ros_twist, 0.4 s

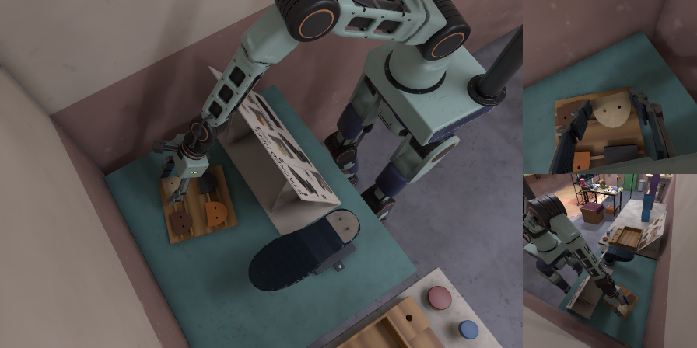R 700 -96 65, 52 -7 -85, -14 -99 0, 73. Base. Camera 651 408 1130, -16 -36 -92, -88 47 -3

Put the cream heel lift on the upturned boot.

twist: {linear: {x: -0.003, y: 0.008, z: 0.030}, angular: {x: 0.00, y: 0.00, z: 0.00}}
gripper: {position: 0.063}
cmd_vel: {linear: {x: 0.000, y: 0.000}, angular: {z: 0.000}}
